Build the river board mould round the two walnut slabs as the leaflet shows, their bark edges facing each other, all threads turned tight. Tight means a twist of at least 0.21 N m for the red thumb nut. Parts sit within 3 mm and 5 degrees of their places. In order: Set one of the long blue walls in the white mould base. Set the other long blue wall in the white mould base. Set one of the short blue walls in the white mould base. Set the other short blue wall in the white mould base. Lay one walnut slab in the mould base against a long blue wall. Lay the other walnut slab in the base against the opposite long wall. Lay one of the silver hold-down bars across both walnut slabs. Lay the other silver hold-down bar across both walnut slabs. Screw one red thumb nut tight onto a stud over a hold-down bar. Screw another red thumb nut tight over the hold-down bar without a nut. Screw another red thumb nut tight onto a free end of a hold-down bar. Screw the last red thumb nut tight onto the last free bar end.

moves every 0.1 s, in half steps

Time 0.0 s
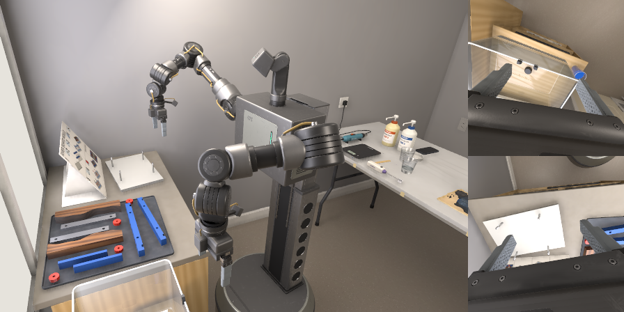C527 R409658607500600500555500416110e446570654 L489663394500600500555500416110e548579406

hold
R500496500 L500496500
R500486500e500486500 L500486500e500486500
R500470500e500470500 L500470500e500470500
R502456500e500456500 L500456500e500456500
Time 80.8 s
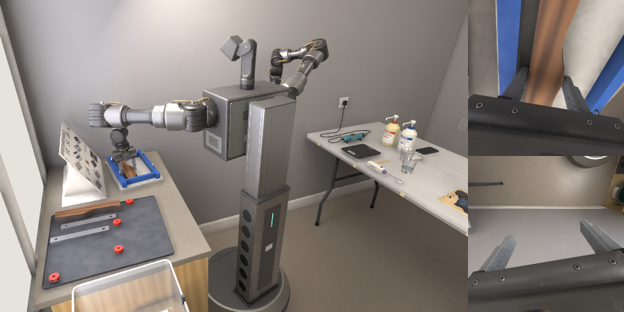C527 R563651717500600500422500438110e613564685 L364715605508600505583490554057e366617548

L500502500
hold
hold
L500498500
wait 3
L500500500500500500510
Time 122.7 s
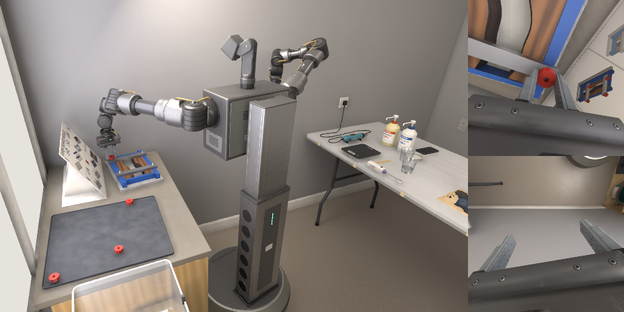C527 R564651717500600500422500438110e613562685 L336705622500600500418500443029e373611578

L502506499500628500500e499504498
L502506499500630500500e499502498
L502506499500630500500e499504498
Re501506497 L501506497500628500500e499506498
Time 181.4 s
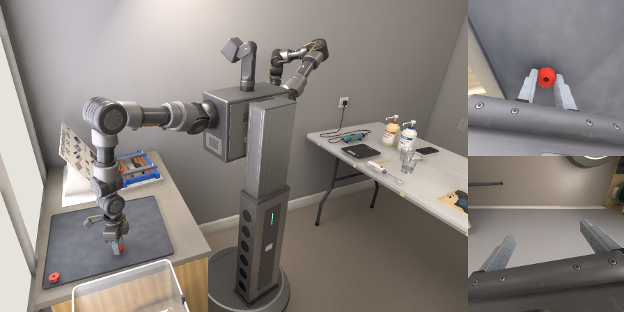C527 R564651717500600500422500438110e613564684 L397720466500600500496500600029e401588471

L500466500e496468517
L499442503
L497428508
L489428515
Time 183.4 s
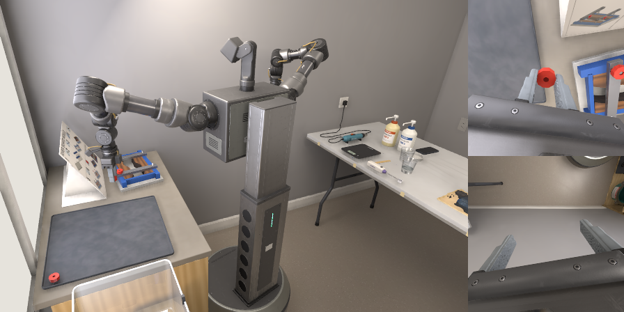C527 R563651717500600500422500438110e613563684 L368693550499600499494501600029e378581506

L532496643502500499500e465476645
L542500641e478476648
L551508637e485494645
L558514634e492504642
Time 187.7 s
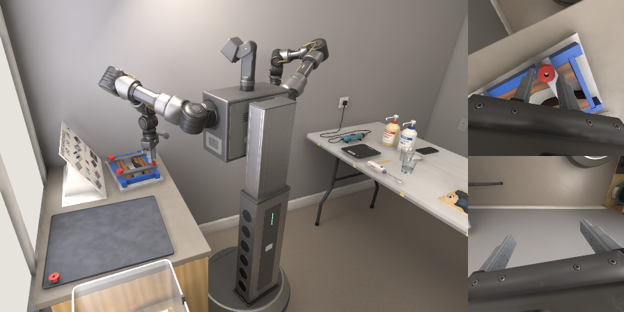C527 R564651717500600500422500438110e613563684 L395701610501600500493500400037e374587571

L499500498500378500500
L500500500500376500500
L500500500500378500500e500498500
L500500500500376500500
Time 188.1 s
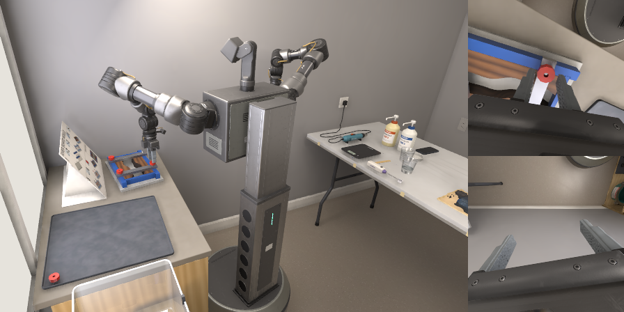C527 R564651717500600500422500438110e613563684 L395701610500600501569500428037e374587571

L500498500500378500500e503494503
L500500500499378498500
L500500500499378498500
L499500498500376500500e500500500
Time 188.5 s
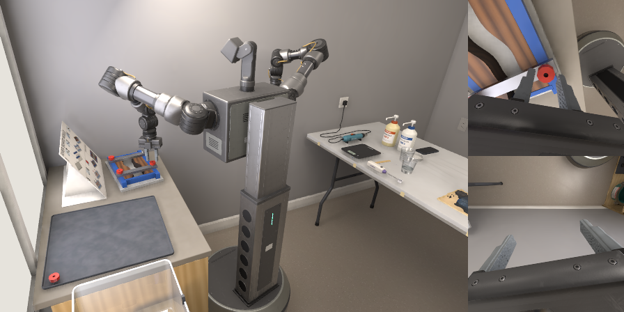C527 R564651717500600500422500438110e613564684 L395701610501600501600499502037e374587571

L499500498500378500500
L500498500500378500500e501496502
L500500500499378498500
L500500500500376500500e502498504
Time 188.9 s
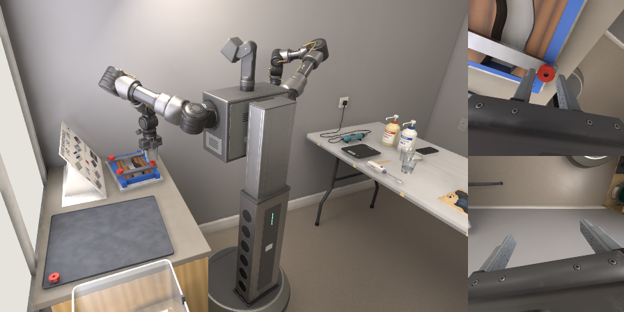C527 R564651717500600500422500438110e613563684 L395700610500600501566499575037e374587571

L500500500500376500500
L500498500500376500500
L500498500499378498500e499500498
L500500500499378498500
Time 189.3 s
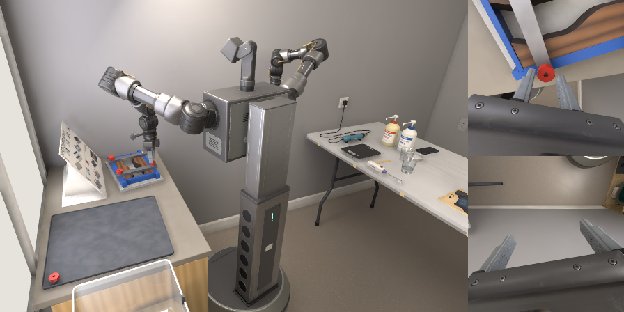C527 R564651717500600500422500438110e613563684 L395701610500600501488499599037e374587571

L500500500499378498500e504494505
L502500499499376498500
L500500500500378500500
L502500499500378500500e500502500
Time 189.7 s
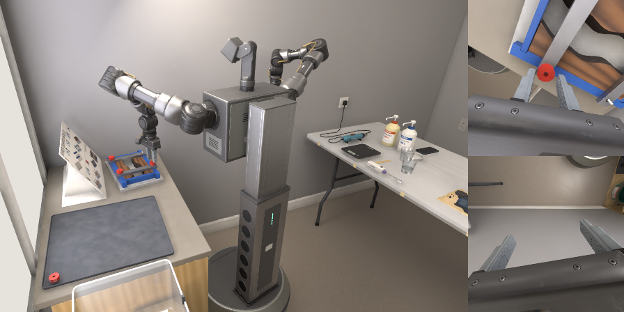C527 R564651717500600500422500438110e613564684 L395700610500600501419500558037e374587571

L499500498499378498488
L500500500499376498500e501498502
L500500500499392498500
L500500500500470500500
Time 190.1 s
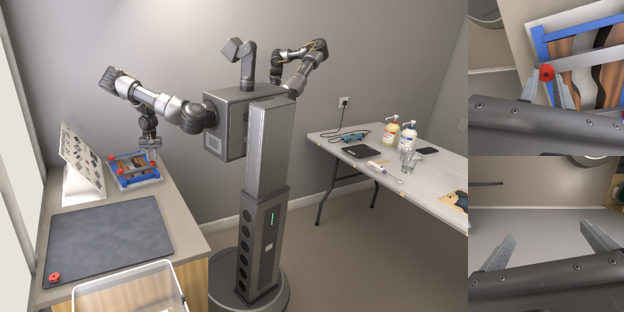C527 R564651717500600500422500438110e613563684 L395701610501600501402501482025e374587571

L500500500500556500500e501500502
L500500500501610502500
L499500498501624502500e500500500
L499500498500624500500e499502498
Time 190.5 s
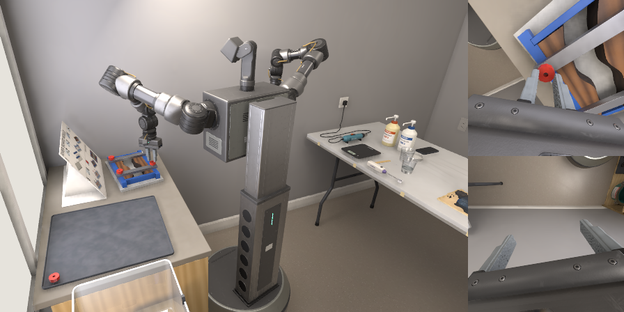C527 R564651717500600500422500438110e613563684 L395701610500600501406500535025e375586571

L500500500500624500500e499504498
L500500500501622502500
L500500500501624502500e500500500
L502500499501624502500
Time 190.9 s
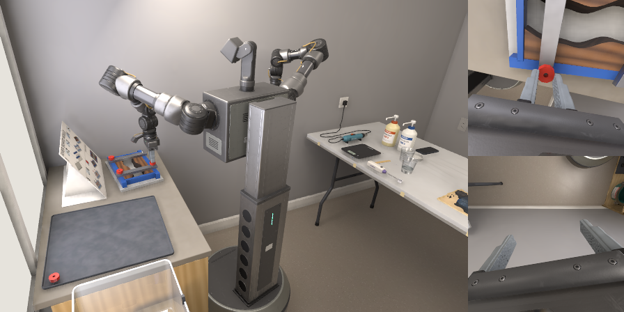C527 R564651717500600500422500438110e613564684 L395701610500600500463500593025e375586571

L500500500500624500500e497504497
L500500500500624500500
L500500500500622500500e500500500
L500500500501624502500e499502498
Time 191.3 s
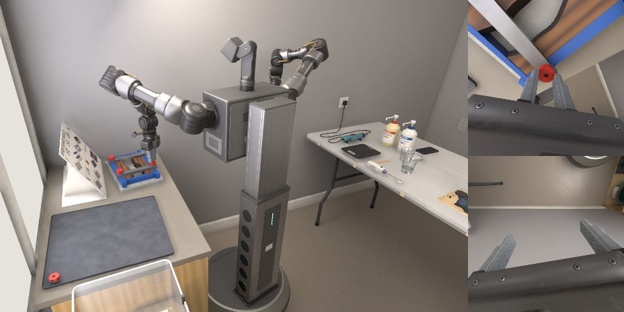C527 R564651717500600500422500438110e613563684 L395701610500600500545500589025e375587571

L500500500501624502500
L500500500501624502500e500498500
L500500500500622500500e499500498
L500500500500624500500
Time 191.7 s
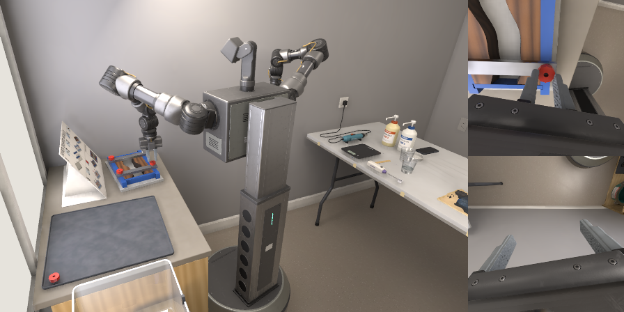C527 R564651717500600500422500438110e613564684 L395701610500600501596500527025e375587571

L500500500500624500500e499500498
L500500500502624499500e499502498
L500500500500622500500e496504495
L500500500501622502500
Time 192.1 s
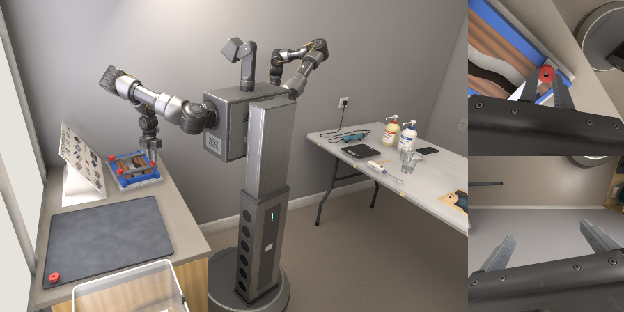C527 R564651717500600500422500438110e613563684 L395701610501600501585500447025e374587571

L500500500501624502500e500500500
L500500500500624500500e499500498
L500500500500624500500e499502498
L500500500500624500500e500500500
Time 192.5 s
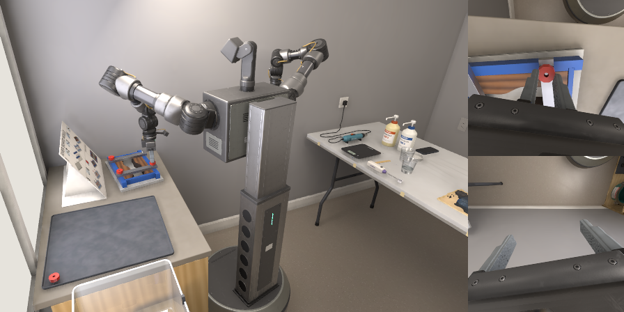C527 R564651717500600500422500438110e613564684 L395701610501600501517501402025e375587571

L501500497500616500500e500500500
L502500499500578500500
hold
L500500500
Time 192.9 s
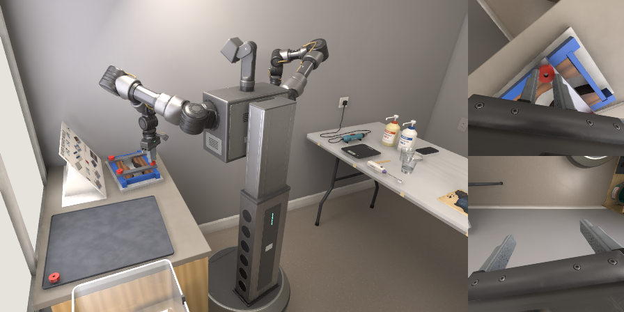C527 R564651717500600500422500438110e613564684 L395701610501600500463501407025e375587571

L499500498500500500500
hold
L500500500
L500500500500474500517
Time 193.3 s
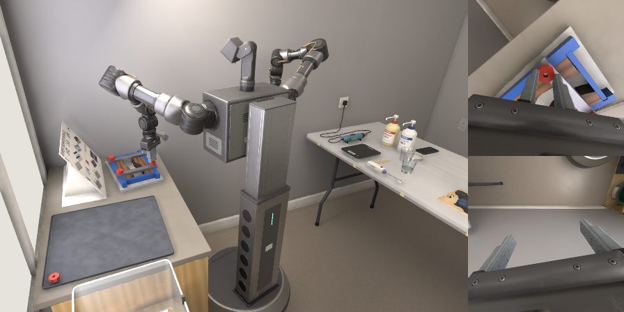C527 R564651717500600500422500438110e613564684 L395701609501600500463501407025e375587571

L501498502500428500500
L501496502500388500500
L500496500500372500500
L499496498499372498500
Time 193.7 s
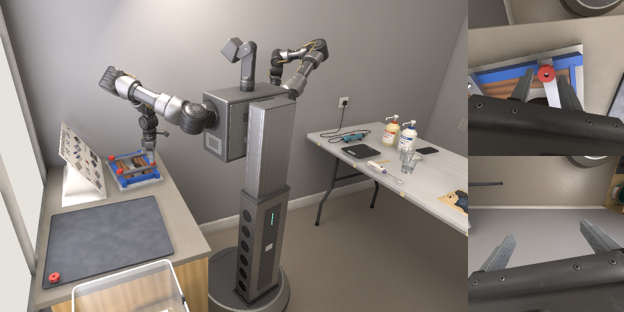C527 R564651717500600500422500438110e613564684 L395700610500600501524501403042e374587571

L500496500499370498500
L498496501500370500500
L498496501500370500500
L500496500500370500500
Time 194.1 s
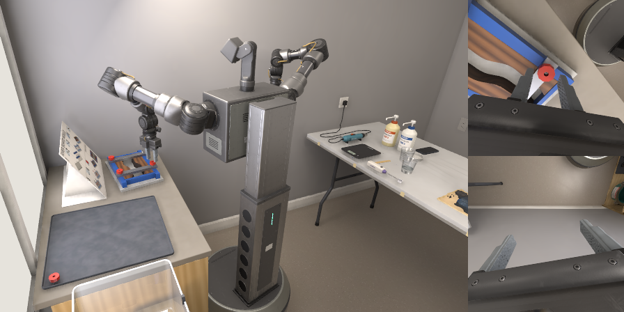C527 R564651717500600500422500438110e613564684 L395700610500600501590500456042e374588570

L500496500499370498500e499498498
L500496500500372500500
L500496500500372500500
L500496500500370500500
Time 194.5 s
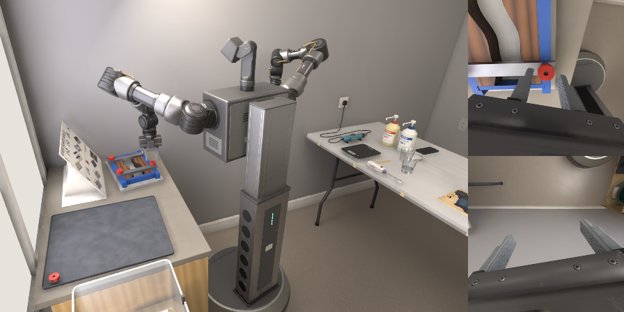C527 R564651717500600500422500438110e613563684 L395699610500600501591500541042e374587569

L500496500499370498500
L500496500499370498500e503496501
L499496498499370498500
L500496500500370500500
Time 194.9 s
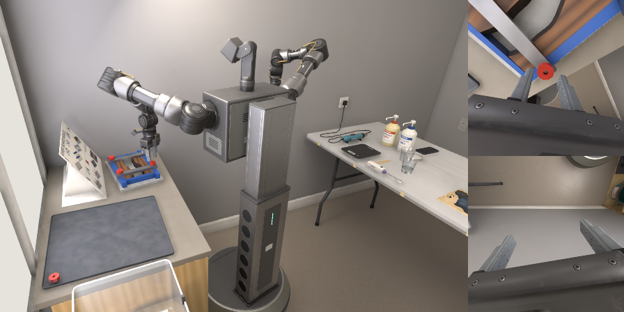C527 R564651717500600500422500438110e613564684 L395698610500600501527499596042e374587569

L500496500500370500500
L500496500499372498500
L499496498499370498500
L500496500499370498500
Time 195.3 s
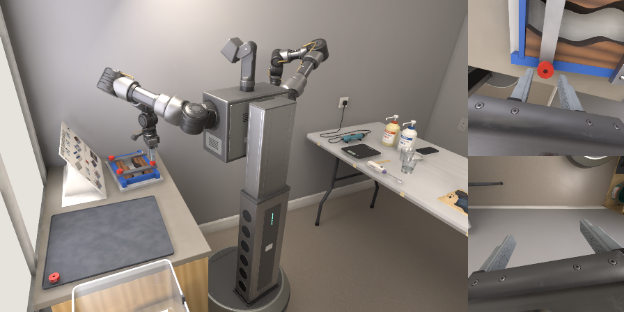C527 R564651717500600500422500438110e613564684 L395697610500600501443500582042e373588568

L500496500497370499500
L500496500497372499500e501496502
L500496500500372500500
L500496500500370500500
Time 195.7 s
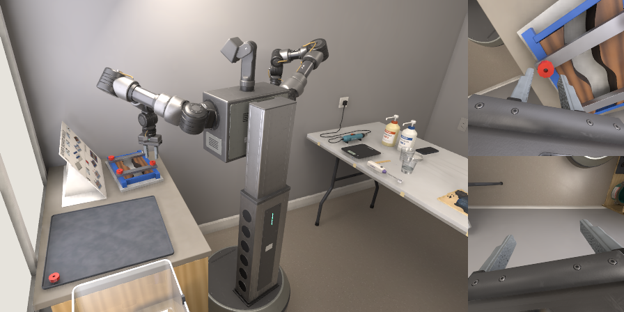C527 R564651717500600500422500438110e613563684 L395697610501600500400501509042e373587568

L499496498500370500500
L499496498499396498500
L500498500500442500500
hold
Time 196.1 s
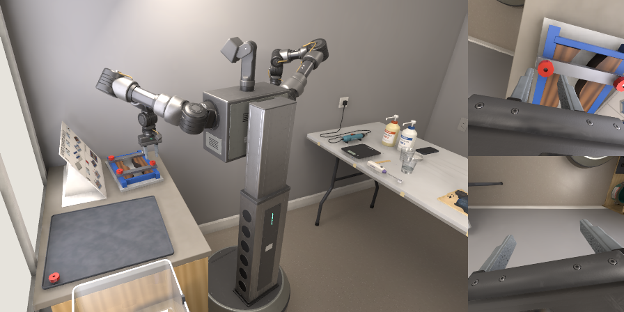C527 R564651717500600500422500438110e613563684 L395696610501600500417501444042e373588567

L501500502500498500500
hold
R500500500 L500500500
R500510500e500510500 L499510498e503506501
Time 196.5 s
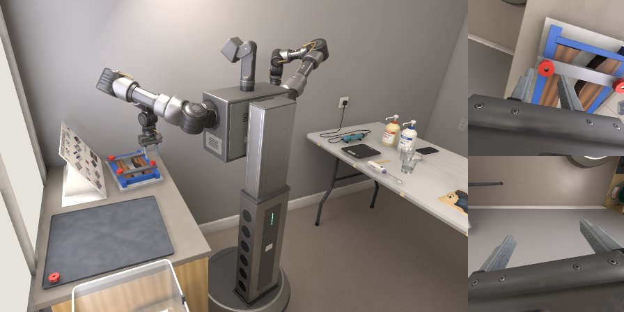C527 R564651717500600500422500438110e613563684 L395696610501600500418501443042e373588567

R500526500e500526500 L499526498e503522501
R500542500e500542500 L500540500e501538502
R500544500e500544500 L501542502e500544500
R500534500e499536498 L500536500e500536500
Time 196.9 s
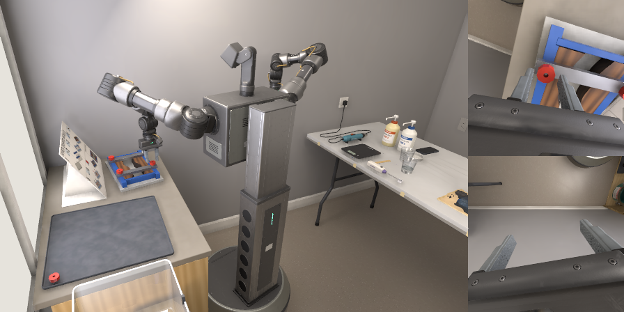C527 R564658717500600500422500438110e613570684 L395703610501600500418501443042e373594567

R499516498
hold
hold
hold
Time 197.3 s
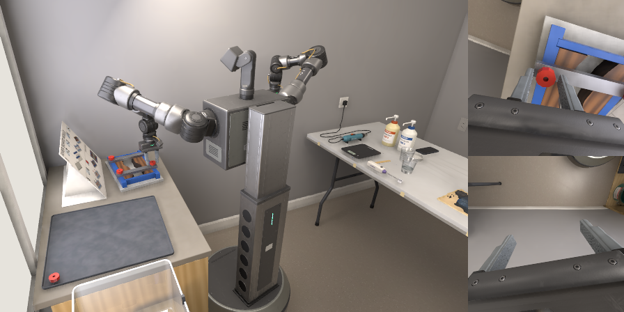C527 R563660717500600500422500438110e613572684 L395705610501600500418501443042e373596567

R501502502
hold
L500500500500526500483
L502500499500574500500
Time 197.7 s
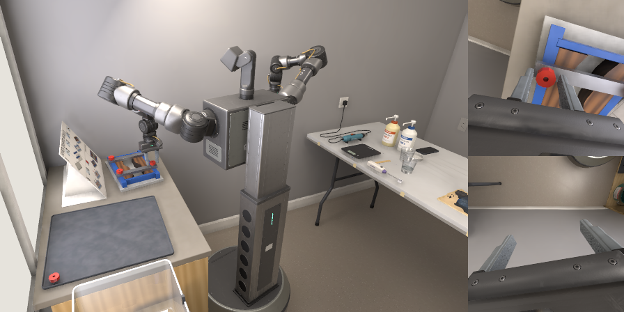C527 R564660717500600500422500438110e613572684 L395705610501600500415501447042e373596567

L500500500500612500500
L500500500500628500500e504492505
L498500501501628502500
L498500501503630501500
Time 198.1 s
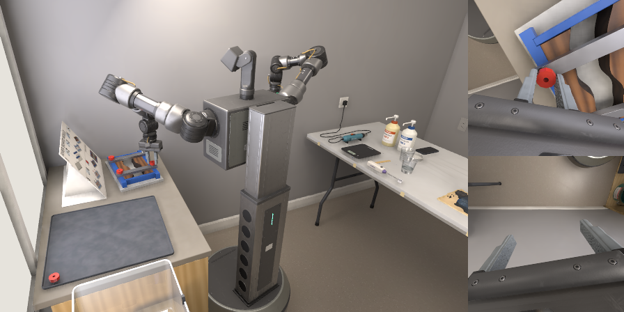C527 R564660717500600500422500438110e613573684 L395705610501600500403501524030e374594569

L498500501503630501493
L498500501501630502500
L498500501501630502500e505492507
L498500501501628502504e500500500
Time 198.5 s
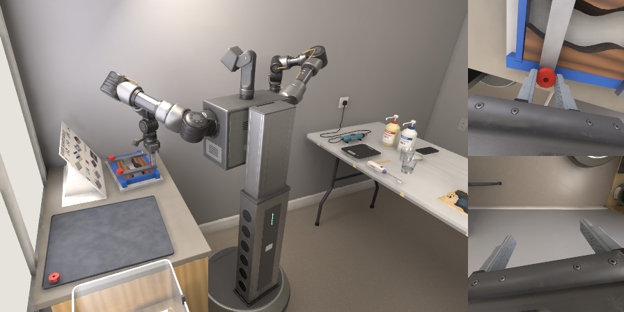C527 R564660717500600500422500438110e613572684 L395705610501600500456500590030e375592570

L498500501503630501500
L498500501503630501500e499500498
L498500501503632501500e499500498
L498500501503632501500e498502496
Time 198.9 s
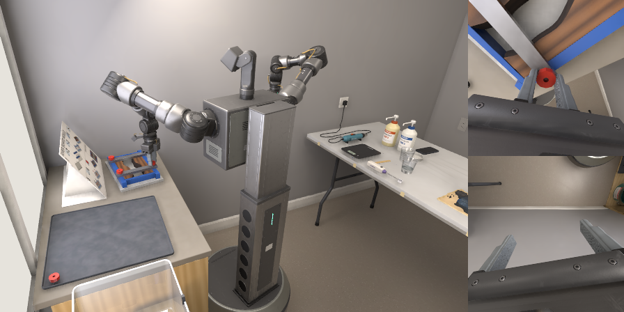C527 R564660717500600500422500438110e613572684 L395705610500600500541500591030e375592570

L498500501503632501500e499500498
L498500501503630501500e498500496
L498500501503630501500e498502496
L498500501501630502500
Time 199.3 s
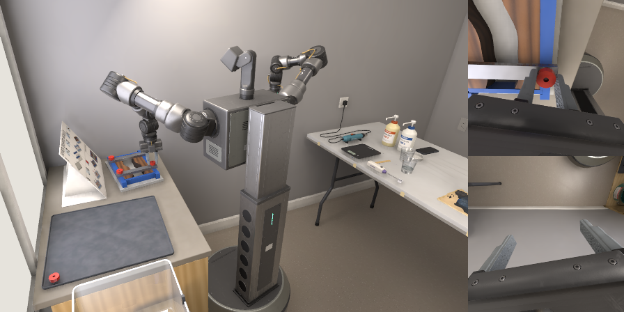C527 R564660717500600500422500438110e613572684 L395705610500600501596500526030e375592570

L498500501501628502500e500500500
L498500501501630502500
L499500503501630502500e500502500
L499500503501632502500e500500500
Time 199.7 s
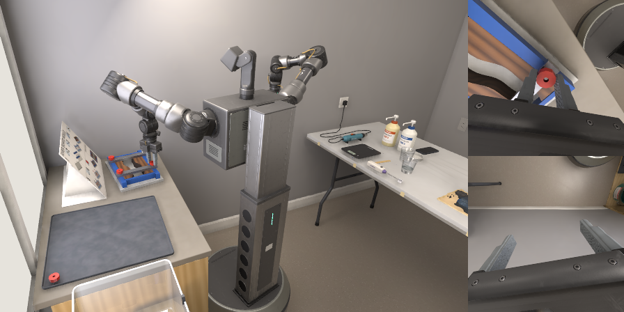C527 R564660717500600500422500438110e613572684 L395705610501600500582500443030e376592570

L499500503503630501500e498504496
L499500503502628499500e499500498
L498500501503630501500e499502498
L498500501503630501500e499502498
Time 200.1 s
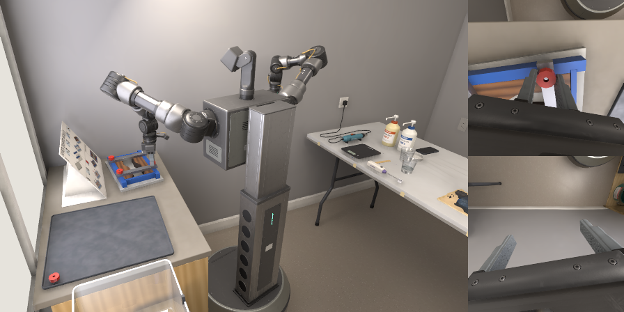C527 R564660717500600500422500438110e613572684 L395705610501600500508500400030e375592570

L500500500503602501510
L500500500500552500507
L500500500500488500500
L500500500500430500500e492510492
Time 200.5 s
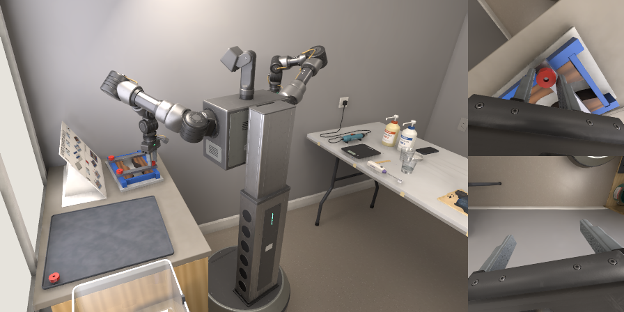C527 R564660717500600500422500438110e613573684 L395705610501600500469500405037e376591570

L500500500502396499500
L500500500500380500500
L500500500499378498500
L500500500499378498500e494512492
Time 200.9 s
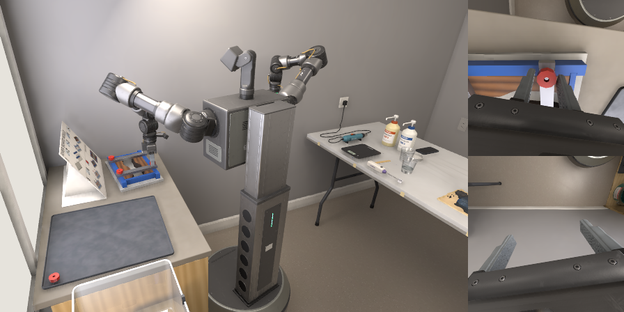C527 R564660717500600500422500438110e613572684 L395705610501600501542500409037e374593569

L500500500500378500500
L500500500500378500500
L500500500500378500500e496508495
L499500498500380500500
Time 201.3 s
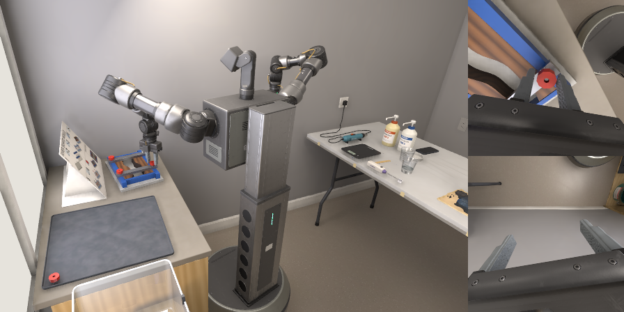C527 R564660717500600500422500438110e613573684 L395705610500600501595500470037e374595568

L500500500500378500500
L500500500499378498500
L500500500499378498500
L499500498500378500500
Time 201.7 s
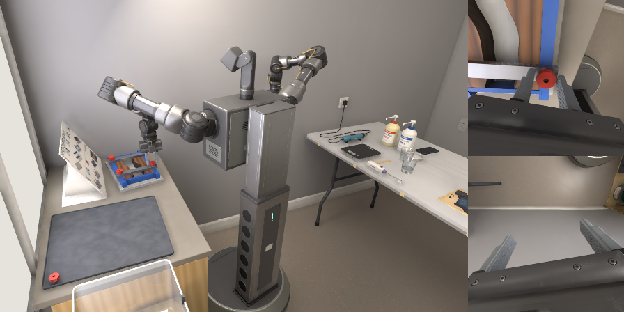C527 R564660717500600500422500438110e613573684 L395705610500600501587499549037e373596567

L500500500500378500500
L502500499500380500500
L500500500499378498500e502496504
L500500500499378498500
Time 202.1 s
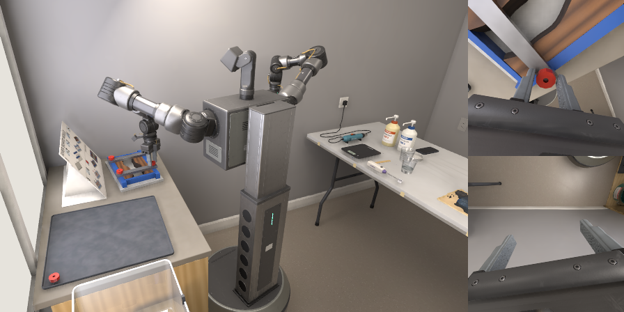C527 R564660717500600500422500438110e613573684 L395705610500600501523499597037e373597567

L500500500500378500500
L500500500500378500500
L500500500499380498488
L500500500499378498500e503494503
